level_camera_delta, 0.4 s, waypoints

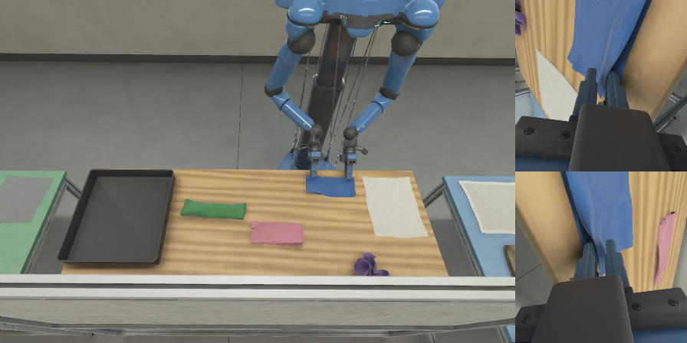R 304 1250 781, 0 65 -76, 0 -76 -65, 14. L 485 1250 770, -1 65 -76, 0 76 65, 14. Base. Camera 1278, 1 84 54, 100 -1 0

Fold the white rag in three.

R500497527500500500500 L500497526 B500500500
